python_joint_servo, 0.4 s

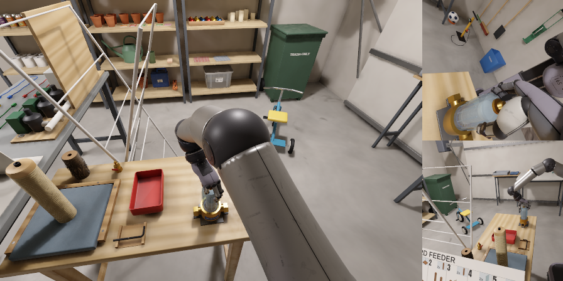R joints 125 -10 3 73 -3 -88 172, 468 -121 142, -1 0 -100, -95 -31 1, 47, tips 7 9 104, 22 68 105, 6 70 105, -9 36 47. Torso joints 730. Base. Camera 133 -26 651, 73 -21 -66, -28 -96 0
arm.servo_j([2.183, -0.168, 0.055, 1.273, -0.048, -1.544, 2.999])
arm.gripper.move(0.047)
arm.move_thumb(0.007, 0.009, 0.104)
arm.move_index(0.022, 0.068, 0.105)
arm.move_middle(0.006, 0.070, 0.105)
arm.move_ring(-0.009, 0.036, 0.047)
torso.move(0.730)
base.move(0.000, 0.000, 0.000)

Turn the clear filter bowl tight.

arm.servo_j([2.178, -0.182, 0.015, 1.265, 0.023, -1.550, 3.020])
arm.gripper.move(0.032)
arm.move_thumb(0.022, 0.031, 0.101)
arm.move_index(0.018, 0.058, 0.104)
arm.move_middle(0.005, 0.058, 0.103)
arm.move_ring(-0.009, 0.035, 0.047)
